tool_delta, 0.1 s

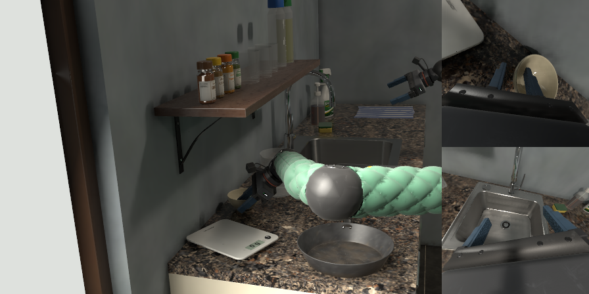R 657 404 2075, -84 42 34, 18 -39 90, 110. L 25 630 1557, -69 69 23, 4 -28 96, 38. Camera 665, -2 27 96, 100 7 0

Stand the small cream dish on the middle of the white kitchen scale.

R500500500500500500500 L500500500500500500462
